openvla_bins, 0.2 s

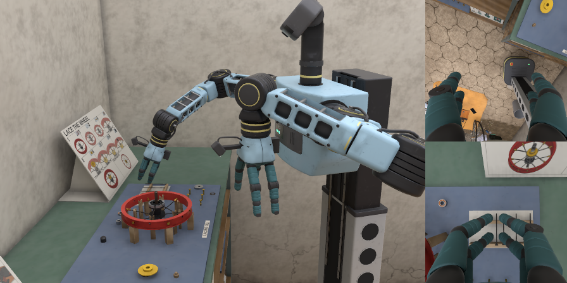R -237 126 1604, -35 88 31, 8 -30 95, 9, tips 19 -13 131, 19 13 131, -19 12 131, -19 -12 131. L 89 113 939, 2 95 30, -24 -28 93, 112, tips 19 66 131, 19 -66 131, -19 -66 131, -19 66 131. Base. Camera 683, -2 -95 -30

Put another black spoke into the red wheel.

128 140 132 128 128 128 20 128 128 128 128 128 128 128 128 128 128 128 128 128 128 128 128 128 128 255 128 128 128 128 128 128 128 128 128 128 128 128 128 128 128
